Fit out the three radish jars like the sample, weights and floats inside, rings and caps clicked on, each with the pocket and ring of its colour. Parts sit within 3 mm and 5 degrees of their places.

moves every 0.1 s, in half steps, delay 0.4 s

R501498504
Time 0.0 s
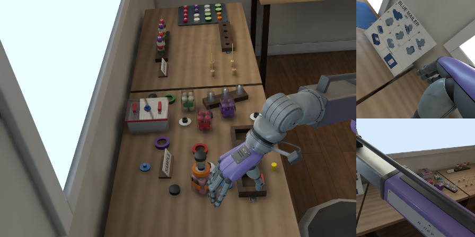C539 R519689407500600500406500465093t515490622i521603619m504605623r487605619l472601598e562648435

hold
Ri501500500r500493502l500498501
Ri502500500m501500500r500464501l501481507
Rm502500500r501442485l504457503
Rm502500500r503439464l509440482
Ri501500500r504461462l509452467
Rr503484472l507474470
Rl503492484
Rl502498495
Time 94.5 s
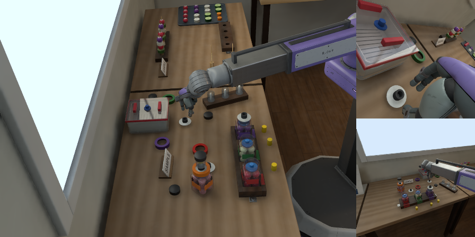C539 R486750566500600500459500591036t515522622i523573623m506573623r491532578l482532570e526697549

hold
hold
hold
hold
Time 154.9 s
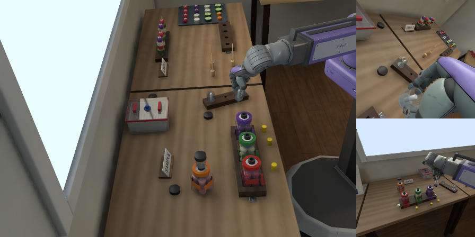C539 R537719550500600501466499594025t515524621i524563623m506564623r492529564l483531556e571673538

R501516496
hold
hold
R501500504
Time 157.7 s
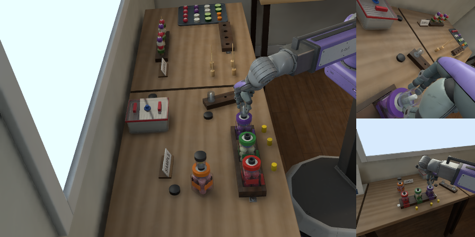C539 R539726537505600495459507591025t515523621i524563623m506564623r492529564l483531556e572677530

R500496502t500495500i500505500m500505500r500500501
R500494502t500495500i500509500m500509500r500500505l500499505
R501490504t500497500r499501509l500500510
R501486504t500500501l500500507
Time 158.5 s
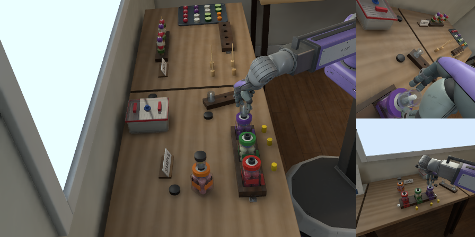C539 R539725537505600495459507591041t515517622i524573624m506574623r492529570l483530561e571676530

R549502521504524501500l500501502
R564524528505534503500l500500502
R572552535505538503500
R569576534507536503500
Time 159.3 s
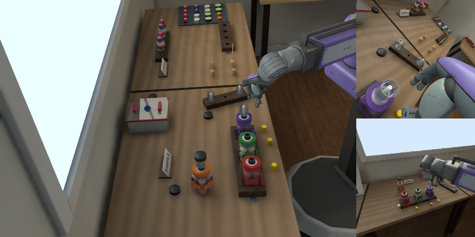C539 R551724542501600497480503598039t515520622i524575623m506575623r491532578l482532570e580676532

R505560505
R502538502
R500518502
hold
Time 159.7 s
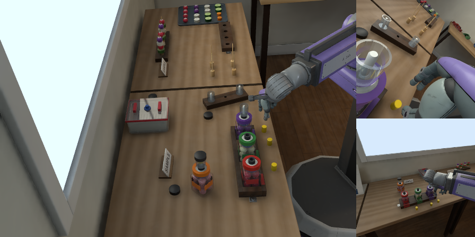C539 R560744546500600501497499600039t515520622i524575623m506575623r491532578l482532570e585693533

hold
hold
R500506500498502500500t500503500i500493500m500496500
R498516500t500507500i500490500m500493500
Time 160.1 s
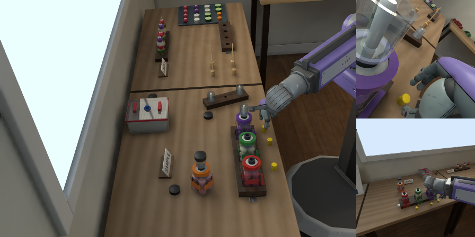C539 R561754546500600501497499600039t515520622i524575623m506575623r491532578l482532570e585701534

R498520500t500510500i500488499m500490500
R500518502t500511500i500492499m500489500
R500512502t500510500i500494499m500489500
R500508502t500503500m500495500
Rt500498500m500499500
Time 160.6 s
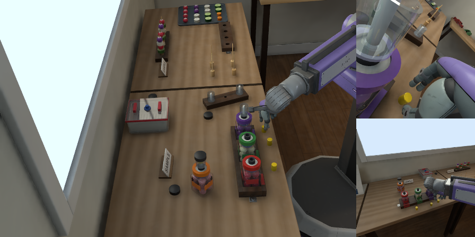C539 R561755546500600500498500600032t515523622i524569623m506572623r491532578l482532570e585702534

Rt500503498i499501500m500498498
Rt501510497i499499500m500495498r500499496l501500498
Rt501515495i499497499m500493497l501499496
Ri499495499r500499496l502499496
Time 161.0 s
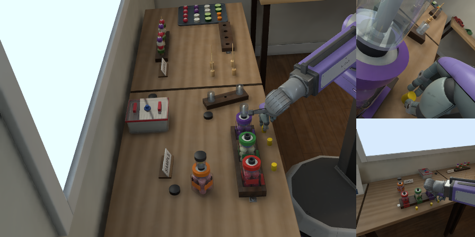C539 R561758546500600500498500600013t515533622i524561622m506561624r491532578l482532570e585704534

Ri499494498m500493497r500499496l502499496
Rt500511496r500499496l501500496
Rr500499496l501499496
Ri499494499r500499496l501499496
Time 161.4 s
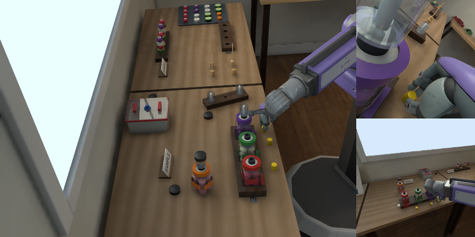C539 R561759546500600500498500600012t516534621i524562623m506560623r491531576l483532568e585705534

R500492502r500499496
R500480502
R498458502r500499496l500501499
R498432500500498500500
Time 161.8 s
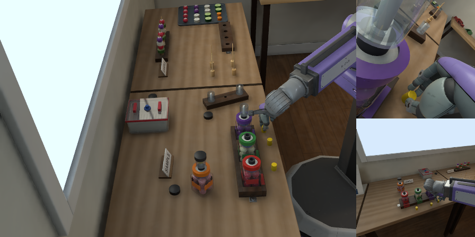C539 R561759546500600500498500600011t516534621i524561622m506560623r492530572l484531562e585705534

R494408499500494500500i499495499r500500496l500501499
R489394496500490500500
R480386492500484500500
R471386487500478500500r500500496l500500499
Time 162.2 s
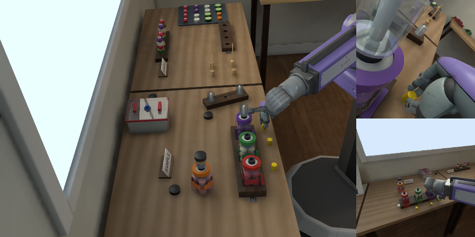C539 R561755546500600500498500600011t515534621i524561622m506560623r492529569l484530559e585701534

R462396483500470500500
R455410480500464500500
R451432479500460500500
R449450477500458502500
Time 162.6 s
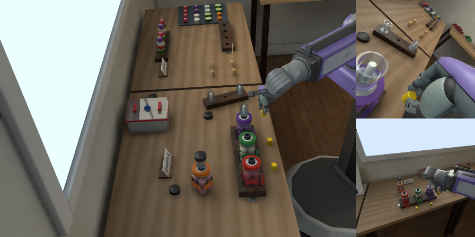C539 R559734545500600500491500600011t515534621i524561622m506560623r492529566l483531557e584685533

R451470477500458502500
R453484478500460502500
R462500485500468500500
R478514492498482500500
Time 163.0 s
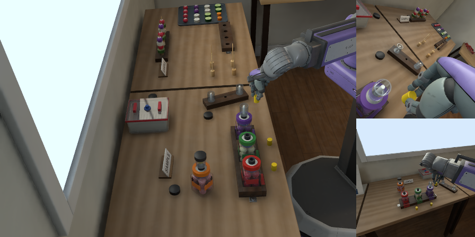C539 R550716541501600500469501595011t515534621i524561622m506560623r492529564l483531556e581670531

R493518497
R500510500498498502500
R500502502
hold
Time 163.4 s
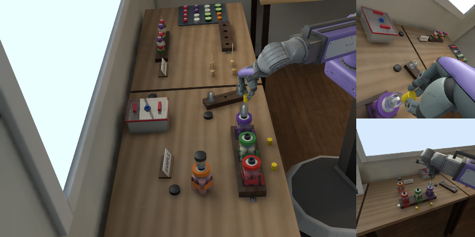C539 R541712536501600501445500583011t515534621i524561622m506560623r492529564l483531556e578667530

hold
hold
R501502504
R501508504500500502500
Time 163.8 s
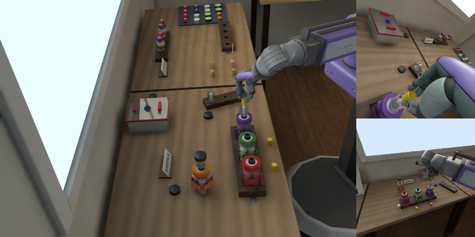C539 R540714536500600500442500581011t515534621i524561622m506560623r492529564l483531556e578669530

R501510504
R501512504
R498512502
R500512502
R500510502
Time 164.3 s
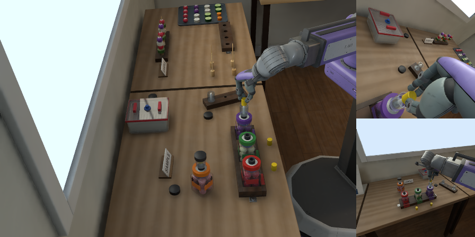C539 R540716536499600500442500581011t515534621i524561622m506560623r492529564l483531556e579670530

R501510504
R500508502
R500504502
hold
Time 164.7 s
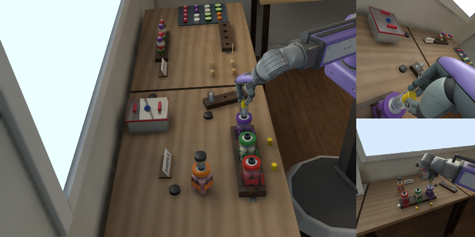C539 R540718536499600500442499581011t515534621i524561622m506560623r492529564l483531556e579672531

hold
Rt500507498i500497499m500496498r500500499
R500496502t500501500i500499500m500499500r500500499
Rt500499500i500501500m500501500r499500500
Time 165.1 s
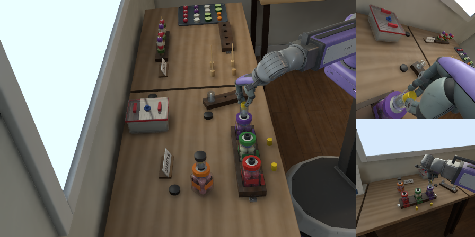C539 R540720536499600500442499581011t515534621i524561622m506560623r492529564l483531556e579674531

Rr499500500
Rt500500499i500501500m500501499r500500499
Rt500499500i500502501m500501500r501500500
Rt500496500i500505500m500505500
Rt500492500i500509500m500509500r500501504l500501504
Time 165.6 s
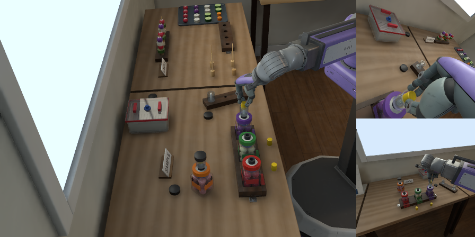C539 R540719536499600500442499581013t515532622i524561623m506561623r492529564l483531556e579673531

R500494502t500490500i500510500m500511500r499501506l500500505
R501488504t500489500i500511499m500511500l499501509
R497480507t500489500i500511499m500511500r500500506l500500505
R488476512t500491500i500509500m500508500r500500505l500501508
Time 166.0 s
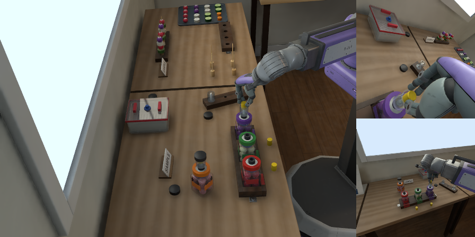C539 R540719536499600500442499581017t515531622i524564623m506563623r493529565l483531556e579673531

R467480529m500505500r500500504
R448490547r499501503l500501506
R429502564l500501502
R418512573r500501501l500501502
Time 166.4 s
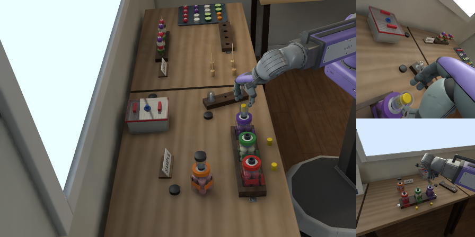C539 R539718536499600500442499581043t515519622i524577623m506577623r492529572l482531564e579672531

R411520578r500501501
R411524578
R411526578
R411528578
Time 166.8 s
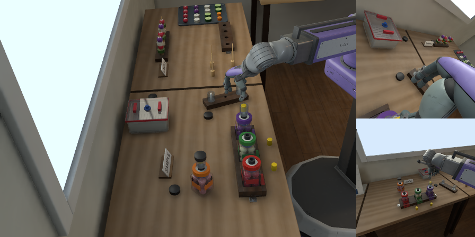C539 R530715544500600500442500581054t515513622i524582623m506582623r491530577l482532569e570670537

R413530576
R415532575
R415534575
R415534575
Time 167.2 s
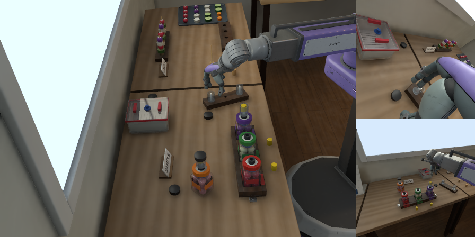C539 R512720560500600500442500581054t515513622i524582623m506582623r491531578l482532570e554673549

R414536573
R414538573500500500500
R416540573
R416540573
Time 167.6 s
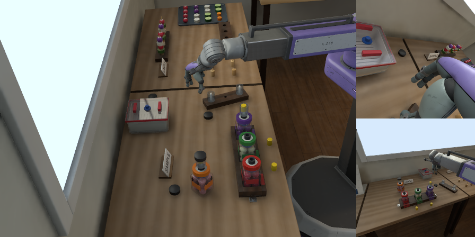C539 R494727575500600500442500581054t515513622i524582623m506582623r491531578l482532570e538679561

R418542573
R418546573
R420548570
R423552566
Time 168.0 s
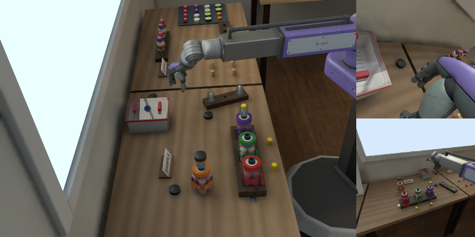C539 R477735590501600500442501581054t515513622i524582623m506582623r491531578l482532570e520685573

R434554557
R449554544
R470544526
R490532510
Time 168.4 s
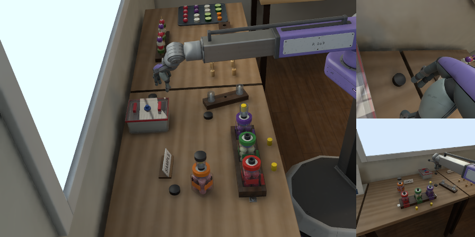C539 R460744604501600500442501581054t515513622i524582623m506582623r491531578l482532570e504693585

R500516502
hold
R502498500
hold
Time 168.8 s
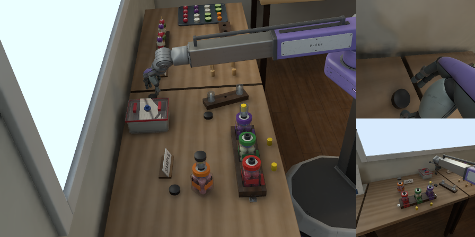C539 R449755614501600500442501581054t515513622i524582623m506582623r491531578l482532570e493702593

hold
hold
hold
R504496499
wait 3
R498514498t500502500m500497500
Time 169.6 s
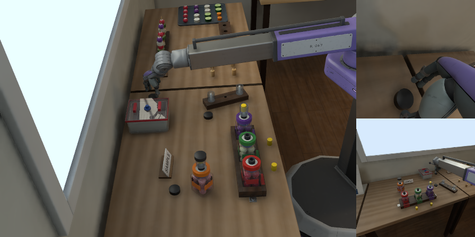C539 R449757614500600500442500581054t515513622i524582623m506582623r491531578l482532570e493705593

R497528494502500500500t500506500i500496500m500493500
R497528496t500509500i500493500m500490500
R500516498t500510500i500492500m500489500
Ri500493500m500489500
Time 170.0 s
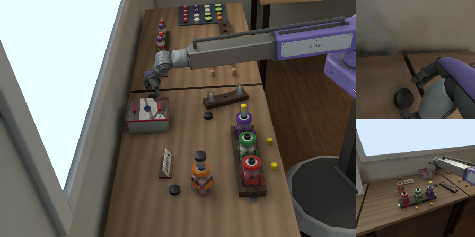C539 R449757614500600500442500581054t515513622i524582623m506582623r491531578l482532570e493704593

Ri500492500m500495500
Rt500492500i500492500m500501500
Rt500497500i500494500m500499499
Rt501509498i499496499m500494498r500500498l501500500
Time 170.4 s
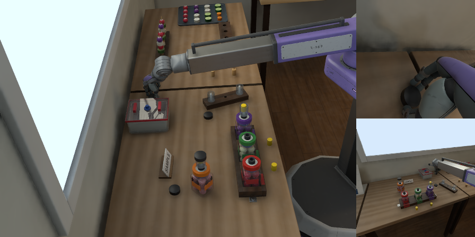C539 R448762613500600501442500581036t515522622i524575623m506571623r491531578l482532570e492709592

Rt501517496i499494498m500490497r500499496l501499496
R502498502t501511498i499496499m500494499l502499496
Rt500511498i499493498m500494498r500499496l502499496
Rt500513498i499492499m499493498r500499496l502499496
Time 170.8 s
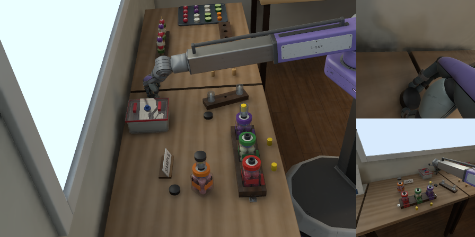C539 R448762613500600501442500581036t515517622i524567623m506570623r491531578l482532570e492709592

R502492500t500514497i499492498m499492497r500499496l501499496
R502480500r500499496l501499496
R509462494t501515497m500493498r500499496l500500496
R523444483498498500500r500499496
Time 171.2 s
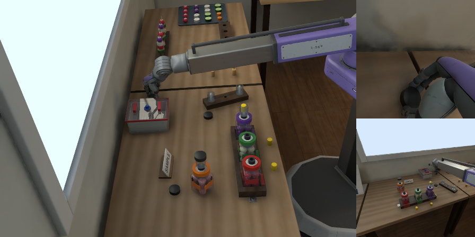C539 R448762613500600501442500581032t515520622i524567623m507567623r492530575l483531565e492709592

R541434468i499493499r500499496l500500498
R558430452498500498500r500499496l500500498
R570434442t501515496m500492497r500500496l500501498
R576438439497500496500t502517496i499491498m500491497
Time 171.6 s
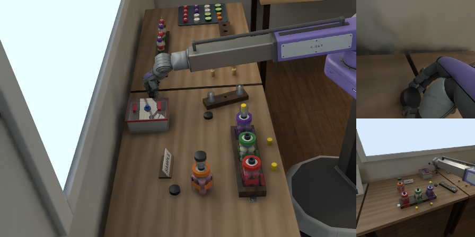C539 R449757612500600501442500581031t515520622i524567623m506567623r492529570l484530560e492706592

R579444436495500497500t502519495i499490498m500490497r500500497
R581448436495500497500t502520494m500490496r500500497
R583452433497500496500
R581454434497500496500
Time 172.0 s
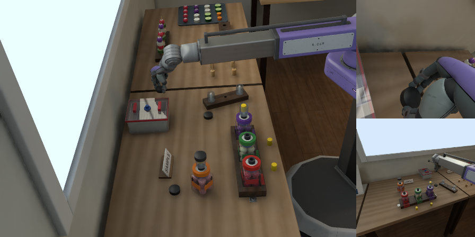C539 R461744602501600499442501581031t515521622i524567623m506567623r492528566l483531557e503694585

R583458433495500497500
R585460433495500497500
R585462431495500495500
R585462431
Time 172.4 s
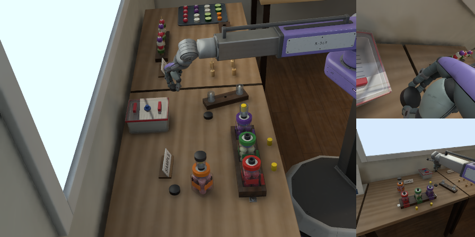C539 R477734588502600497441504581031t515521622i524567623m507567623r492528564l483531556e518685575

R585464431497500496500
R587466431495500497500
R587468431495500495500
R585470431
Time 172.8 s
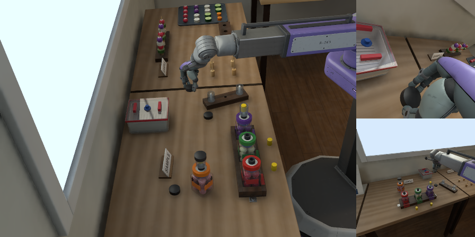C539 R494726574504600494442507581031t515521622i524567623m507567623r492528564l483531556e533677564

R586472429497500496500
R586474429495500497500
R584476429495500495500
R583482431495500495500
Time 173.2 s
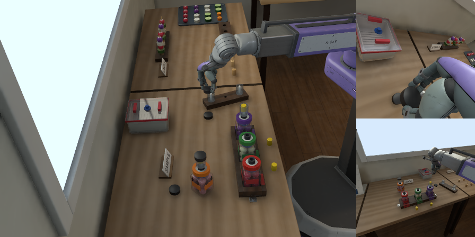C539 R511719560506600492442510581031t515521622i524567623m507567623r492528564l483531556e549671554

R572492441
R559502454
R537512471498500498500
R518520486
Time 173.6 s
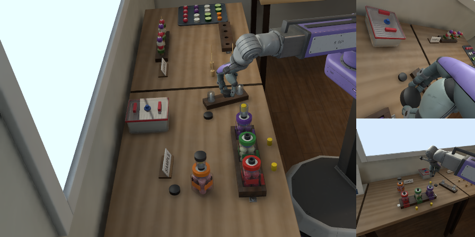C539 R528714545507599490442512580031t515521622i524567623m507567623r492528564l483531556e563667543

R504518497
R500508502
R500500502500500498500
hold
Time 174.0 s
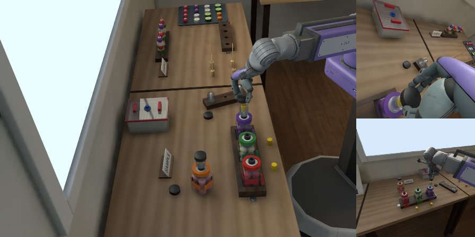C539 R539716537508599489442514580031t515521622i524567623m507567623r492528564l483531556e574667536

hold
hold
hold
hold
